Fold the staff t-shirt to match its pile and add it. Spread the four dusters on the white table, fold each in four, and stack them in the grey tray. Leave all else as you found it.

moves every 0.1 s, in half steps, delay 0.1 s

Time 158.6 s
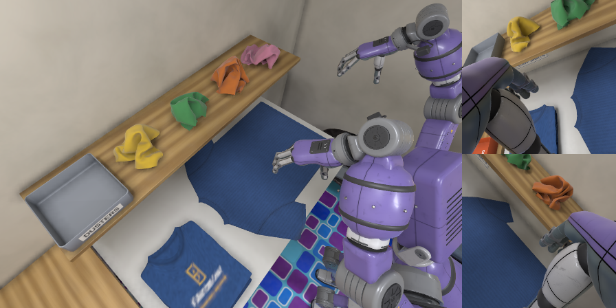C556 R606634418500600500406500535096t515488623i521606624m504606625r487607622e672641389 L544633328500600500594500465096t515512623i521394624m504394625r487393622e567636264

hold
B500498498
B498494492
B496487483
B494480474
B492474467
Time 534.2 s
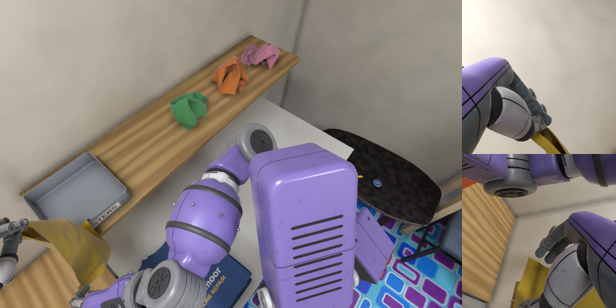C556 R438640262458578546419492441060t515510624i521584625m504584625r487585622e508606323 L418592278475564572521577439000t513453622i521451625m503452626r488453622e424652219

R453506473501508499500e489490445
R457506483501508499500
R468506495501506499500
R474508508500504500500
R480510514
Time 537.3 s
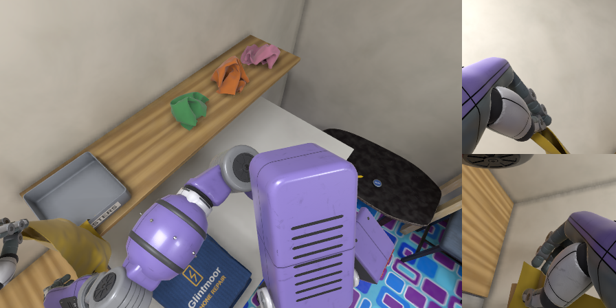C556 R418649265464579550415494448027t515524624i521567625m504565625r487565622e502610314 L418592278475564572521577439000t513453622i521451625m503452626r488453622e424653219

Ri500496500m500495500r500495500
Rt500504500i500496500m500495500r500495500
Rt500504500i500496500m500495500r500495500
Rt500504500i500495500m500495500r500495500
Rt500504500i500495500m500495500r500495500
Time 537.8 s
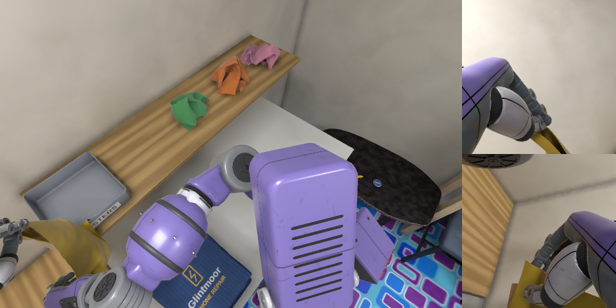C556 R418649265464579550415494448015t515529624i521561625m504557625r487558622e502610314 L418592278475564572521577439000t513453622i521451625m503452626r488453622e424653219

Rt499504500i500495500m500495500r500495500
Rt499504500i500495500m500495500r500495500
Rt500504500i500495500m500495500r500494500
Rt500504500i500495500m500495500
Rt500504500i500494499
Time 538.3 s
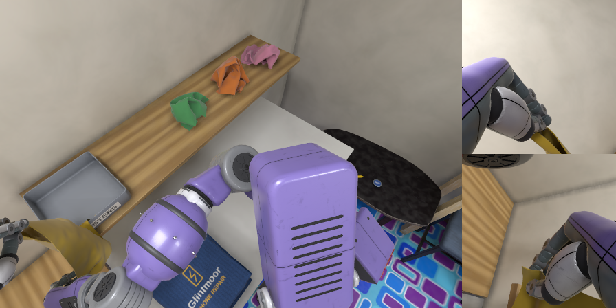C556 R418649265464579550415494448001t515535624i521553626m504550626r487550622e502610314 L418592278475564572521577439000t513453622i521451625m503452626r488453622e424653219

Rt500505500
Rt500507499
Rt501510497i500494498m501496498
Rt503527489i498484493m501491495
Rt506541478i497476487m502487491
Rt506545473i495473485m502485490
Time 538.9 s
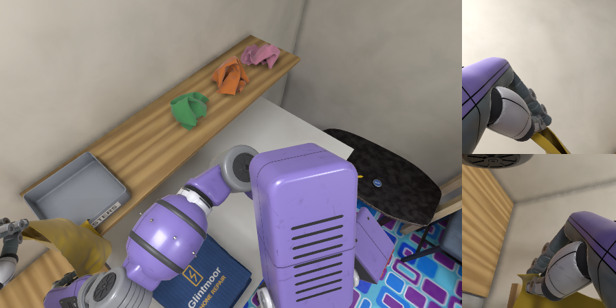C556 R418649265464579550415494448000t515536625i522549625m504548627r487547622e502610314 L418592278475564572521577439000t513453622i521451625m503452626r488453622e424653219

Ri494475486m503485491
Rt507544474
Rt507540476i496474485
hold
hold
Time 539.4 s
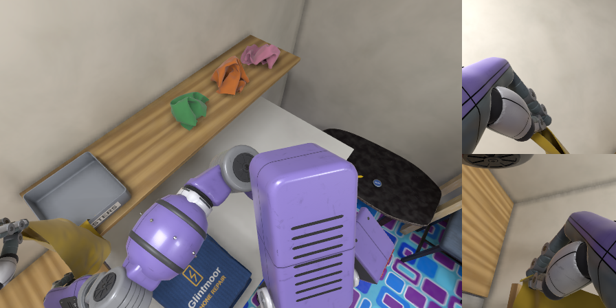C556 R418649265464579550415494448000t514541623i522549625m504547626r487547622e502610314 L418592278475564572521577439000t513453622i521451625m503452626r488453622e424653219

hold
Ri496473485
hold
R501500501
R508500506
R517500512500498500500 L501502499
R528498521e520488533 L501506499499502499500
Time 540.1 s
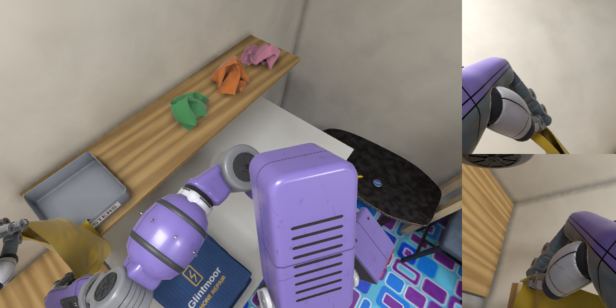C556 R419649266464579550415494448000t514541623i522549625m504547626r487547622e502610315 L418592278475564572521577439000t513453622i521451625m503452626r488453622e424653219

R536498526499496501500e526486542 L501510499497504500500
R539498532499496501500e530488549 L503510500497506500500
R539500535499496501500e530494549 L503512500
R537496536499496501500 L501514499499504499500
R536496535499496501500 L500516500497504497500
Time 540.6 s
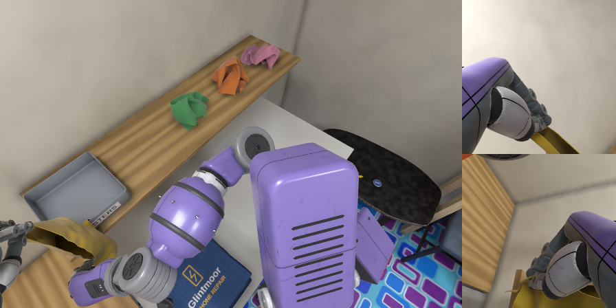C556 R428649273461578548417493445000t514541623i522549625m504547626r487547622e508608325 L419594278477565572519576438000t513453622i521451625m503452626r488453622e424654219

R536494538499496501500 L501514501497504500500
R536496538500496500500 L501516501497504500500
R534494542500496500500 L501518501496506498500
R533494543499498501500 L500520500496508498500
R533492546e544500544 L500522503494508500500
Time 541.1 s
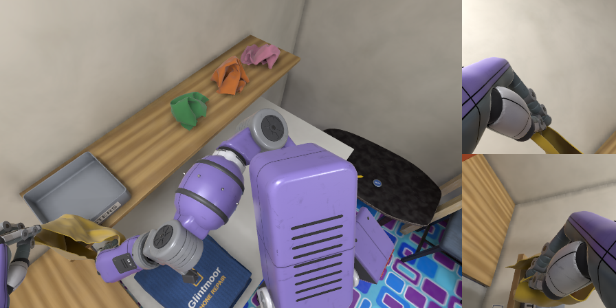C556 R437647282458578546419491442000t514541623i522549625m504547626r487547622e517608338 L419599278481567571518574435000t513453622i521451625m503452626r488453622e424657219

R533488549499498501500e548500542 L500524503493508498500
R531486553499498501500e551504545 L501526504493508498500
R530484555499498501500e551510545 L503528503494508497500
R528484553499498501500e550512541 L503530503494508500500t508465477
R528484553499498501500e553512538 L501532504494508500500i497525486
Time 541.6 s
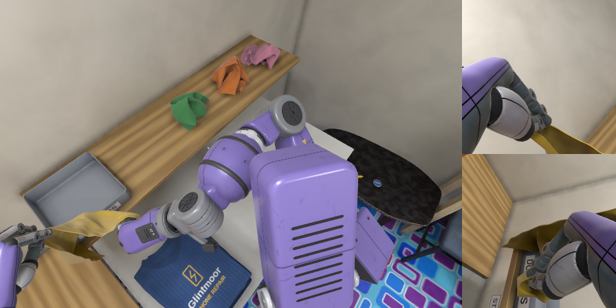C556 R445644295456578544420489441000t514541623i522549625m504547626r487547622e529609349 L419605279486571569514570430000t513452622i521452625m503452626r488453622e425661218

R526482550 L501530504494508500500t508467478
R526482550497500503500 L501532504494508497500
R523482547497498503500 L503532503493506498500
R523482547 L501534504493506498500
R520482544499498501500 L501534504494506500500
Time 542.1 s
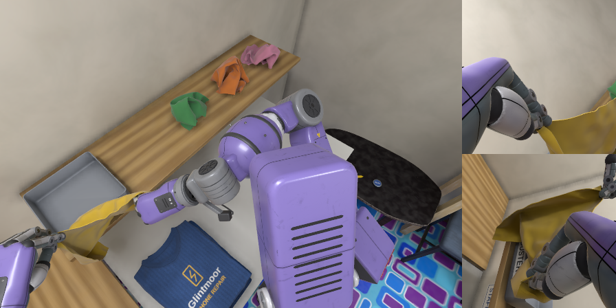C556 R452640308454578542421486440000t514541623i522549625m504547626r487547622e542613358 L420614280492575566509567426000t513448620i521452625m503452627r488453622e425666218

R519480543 L501536504493508498500
R519480543499498501500 L503536506493508498500
R519478543e541508514 L501538507492506500500
R517478544499498501500e538508511 L500540506493506501500t507470480
R515478541r502491496 L498538504494506500500
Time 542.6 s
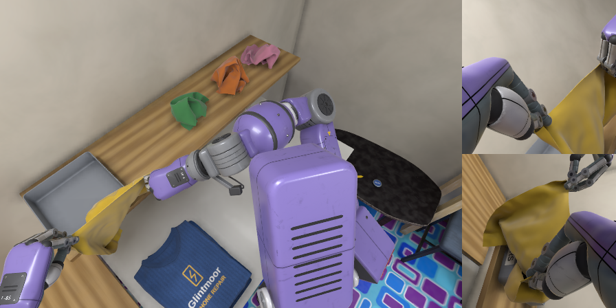C556 R457635319452578540423484438000t514541623i522549625m504547626r487550623e553617363 L421623281496578562505562422000t513448620i521452625m503452626r488453622e427672217

R512482536499500501500 L499534501494504500500
R509484530 L496522498494502500500
R507490521r502489494 L496512496
R505496514
L492500491
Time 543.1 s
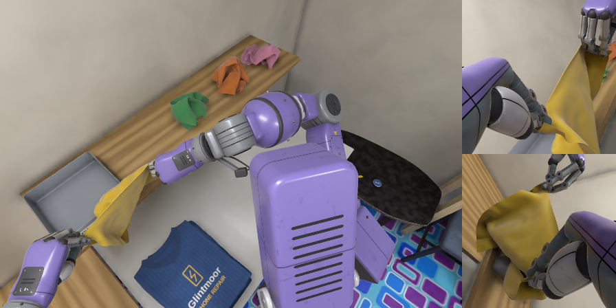C556 R459631325451578539425484436000t514542623i522549625m504549626r488554624e557618364 L422631283499581559501559419000t513445619i521453624m503451626r488453622e428677217

Rr501489495
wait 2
Rr500489494
hold
R500498506 L494500494
R497498503r501490495 L496500496
R496498501 L496500498
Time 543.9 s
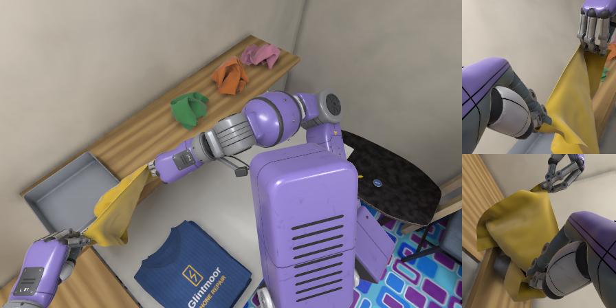C556 R459631325451578539425485436000t514542623i522549625m503549626r487555623e557618364 L422631283499581559501559419000t513445619i521453624m503451627r488453622e428677217

R496498501 L496498498
R499498501r501492496 L497498497
R500498503
hold
Lt508475483
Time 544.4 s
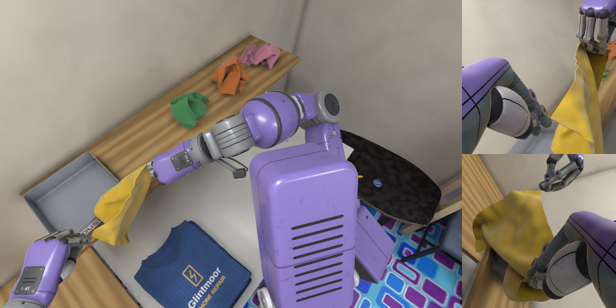C556 R458631325451578540424484437000t514542623i522549625m504548626r488547619e556618364 L422631283498581558502558419000t513444618i521454624m504456624r488453622e428677217

Lm501506497
Li497522487m501506497
Lt503504502i499501499m500493502r500496500
hold
Lt503499500i499504498m500494502 B500499500
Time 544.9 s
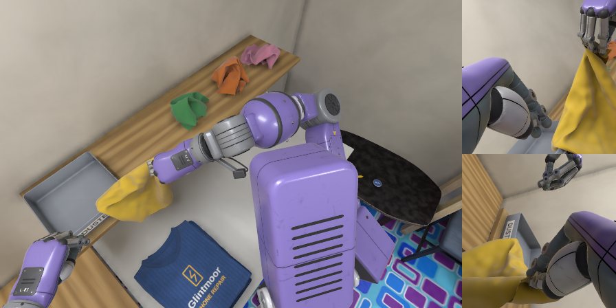C556 R458631325451578539423483438000t514542623i522549625m504548626r489546619e557618364 L422631283498581558502558419000t513444619i521454624m505460621r488453621e428677217

Lt505484490i499515493m500499500 B498496500
Lt504488493i499513495m499498501 B496492500
Lt502496497i501507497m499495502 B493487500
Lt502504501i504502500m498492505 B491482500
Lt502511504i504498501m497491507 B489478500
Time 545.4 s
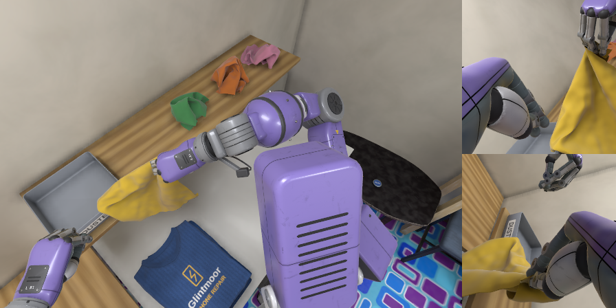C556 R461631326451578540423483438000t514542623i522549625m504548626r489546619e559618365 L424631284498581559502559419000t511444618i519453624m505459619r488449622e431677218

Li501498501 B488474500
Lt498511504i500499500 B487471500
Lt498511504i501499500m497490506 B485467501
B484465501
B482463500
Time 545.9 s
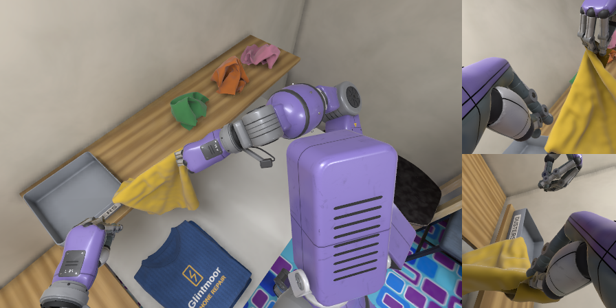C556 R475631332451578539424483438000t514542623i522549625m504548626r489546619e573618371 L438631290498581559502559419000t514446619i524451625m505461620r488449622e445677224

Lt497511504i501498500m496489506 B481462500
B481461500
Lt497511505i501498500 B481459501
Li501497500 B481460500
Lt496512505i501497499 B481460500
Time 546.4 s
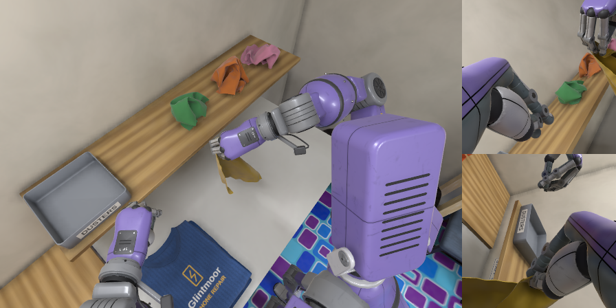C556 R495631341451578539424483438000t514542623i522549625m504548626r489546619e593618380 L458631299498581559502559419000t514446619i525452625m505460620r488449622e465677233

Lt496513505i501496499m496489506 B482462500
Lt496514505i501496499 B483464501
Lt496511504i502497500m496491506 B484467501
B485469500
B486471500
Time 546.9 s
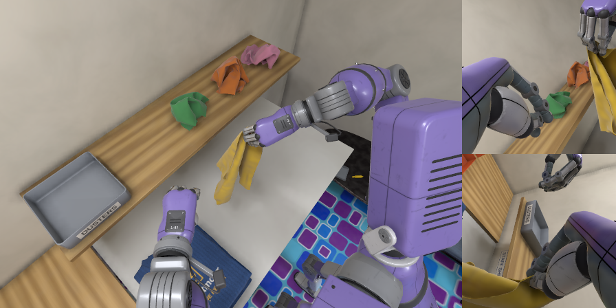C556 R514631350451578539424483438000t514542623i522549625m504548626r489546619e613618389 L478631307498581558502558419000t514446620i525450623m504458622r488449622e485677241

Lt495510503 B489476500
B490479500
B492484500
Li500499501 B494488500
B497493500
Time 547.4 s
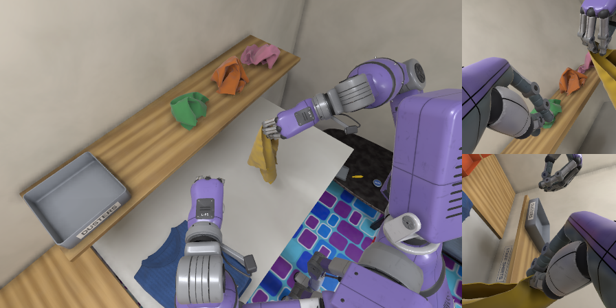C556 R527631355451578539424483438000t514542623i522549625m504548626r489546619e625618395 L490631313498581558502558419000t514447620i526450623m503456624r488449622e497677247

hold
hold
hold
hold
hold
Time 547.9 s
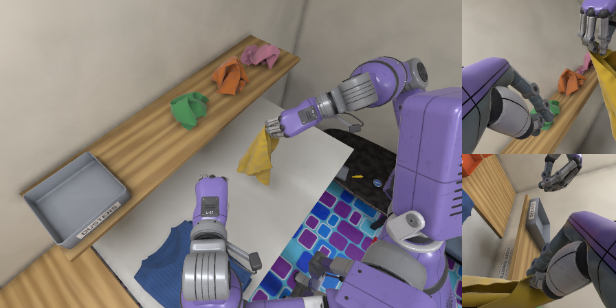C556 R528631356451578539424483438000t514542623i522549625m504548626r489546619e627618395 L492631314498581558502558419000t514448620i526449624m503456624r488449622e499677248

hold
hold
hold
hold
hold
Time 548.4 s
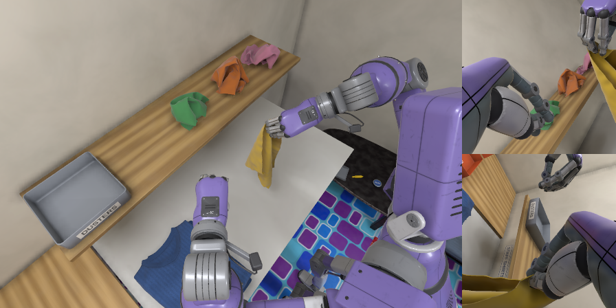C556 R528631356451578539424483438000t514542623i522549625m504548626r489546619e627618395 L492631314498581558502558419000t514448621i526450624m503456624r487449622e499677248

hold
hold
hold
hold
hold
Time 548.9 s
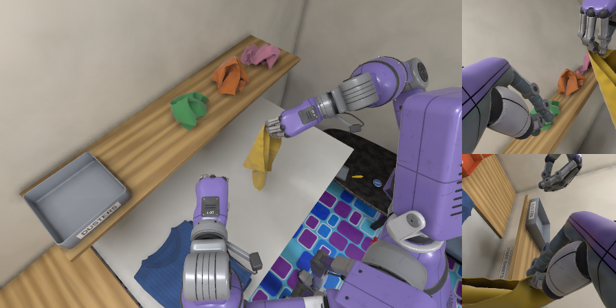C556 R528631356451578539424483438000t514542623i522549625m504548626r489546619e627618395 L492631314498581558502558419000t514448621i526450624m503456624r487449622e499677248

hold
hold
hold
hold
hold
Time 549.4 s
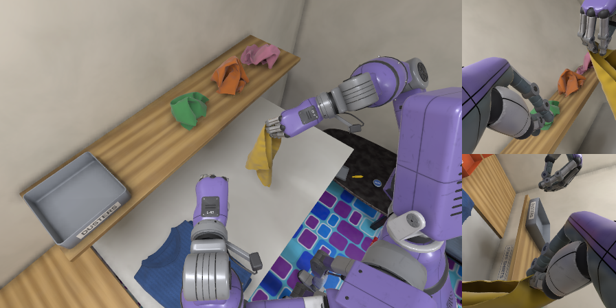C556 R528631356451578539424483438000t514542623i522549625m504548626r489546619e627618395 L492631314498581558502558419000t514448621i526450624m503456624r487449622e499677248

hold
hold
Lm498495502
hold
hold
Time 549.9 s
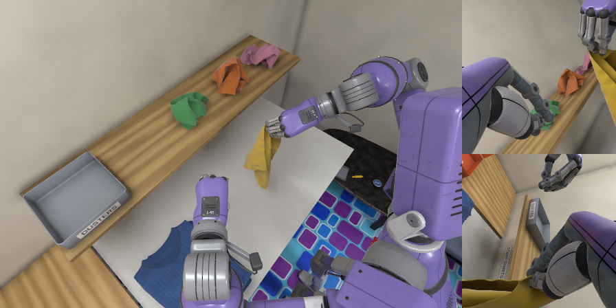C556 R528631356451578539424483438000t514542623i522549625m504548626r489546619e627618395 L492631314498581558502558419000t514448621i526450624m503455624r487449622e499677248

hold
Lt496509503
hold
hold
hold
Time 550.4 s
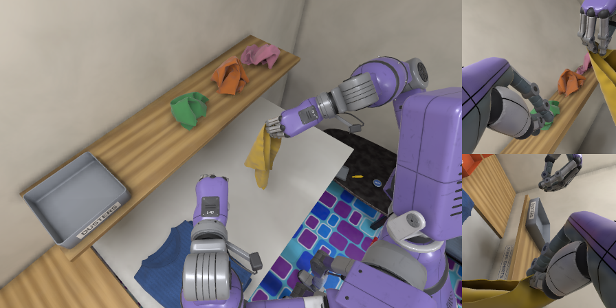C556 R528631356451578539424483438000t514542623i522549625m504548626r489546619e627618395 L492631314498581558502558419000t514448621i526450624m503455624r487449622e499677248

hold
hold
hold
hold
hold
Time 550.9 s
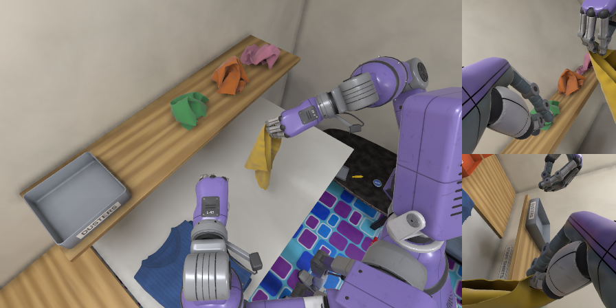C556 R528631356451578539424483438000t514542623i522549625m504548626r489546619e627618395 L492631314498581558502558419000t514448621i526450624m503455624r487449622e499677248

hold
hold
hold
hold
hold
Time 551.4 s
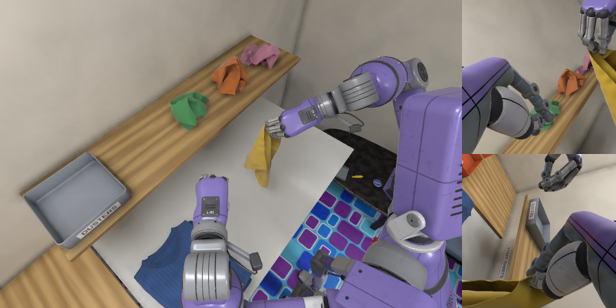C556 R528631356451578539424483438000t514542623i522549625m504548626r489546619e627618395 L492631314498581558502558419000t514448621i526450624m503455624r487449622e499677248

hold
hold
hold
hold
hold
hold
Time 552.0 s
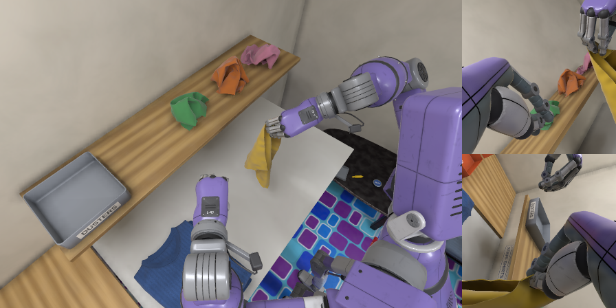C556 R528631356451578539424483438000t514542623i522549625m504548626r489546619e627618395 L492631314498581558502558419000t514448621i526450624m503455624r487449622e499677248

hold
hold
hold
hold
Lt495509503m499496502
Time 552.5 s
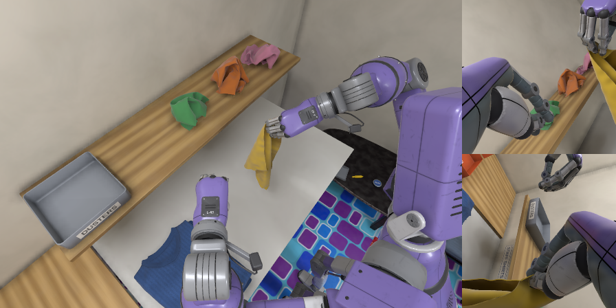C556 R528631356451578539424483438000t514542623i522549625m504548626r489546619e627618395 L492631314498581558502558419000t514448621i526450624m503455624r487449622e499677248

hold
hold
hold
hold
hold
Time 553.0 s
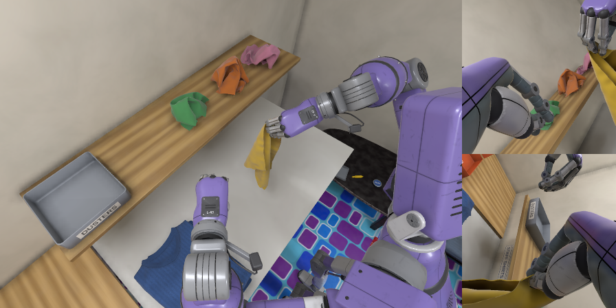C556 R528631356451578539424483438000t514542623i522549625m504548626r489546619e627618395 L492631314498581558502558419000t514448621i526450624m503455624r487449622e499677248

hold
hold
hold
hold
hold
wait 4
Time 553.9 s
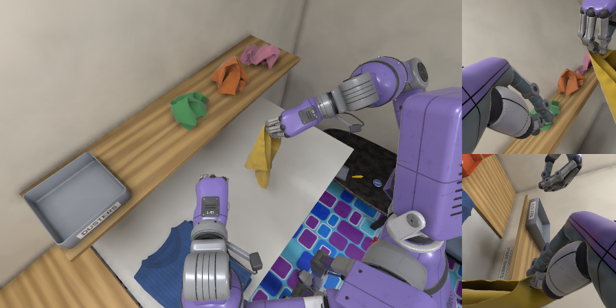C556 R528631356451578539424483438000t514542623i522549625m504548626r489546619e627618395 L492631314498581558502558419000t514448621i526450624m503455624r487449622e499677248

hold
hold
hold
hold
hold
hold
Li501499500
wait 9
Li499500500
hold
Lm499496501
hold
hold
Lm499496502
hold
hold
Lt495509502
Li501500500
hold
hold
hold
Li500499500
hold
hold
hold
hold
Li499500500
hold
hold
hold
hold
hold
R500500500500502500500 L499500501500496494500t494509503i501501500r500499500
R499500501500504500500 L499502501502490490500t494516504i502494502m498490503r500494500
